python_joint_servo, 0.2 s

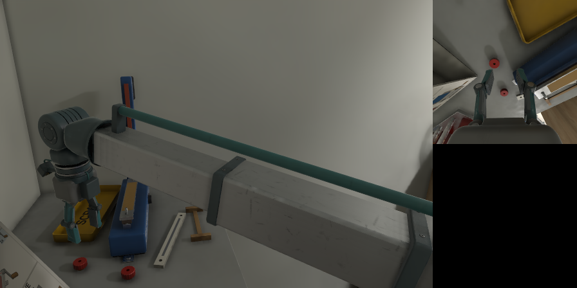R joints 38 99 209 209 -4 -96 -3, 734 -553 87, 0 -8 -100, -58 -81 7, 46. Torso joints 485. Base. Camera 556 68 458, -17 -94 -30, -98 18 -1
arm.servo_j([0.663, 1.729, 0.209, 0.209, -0.066, -1.678, -0.049])
arm.gripper.move(0.046)
torso.move(0.485)
base.move(0.000, 0.000, 0.000)

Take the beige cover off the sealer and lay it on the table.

arm.servo_j([0.682, 1.770, 0.206, 0.206, -0.142, -1.660, 0.236])
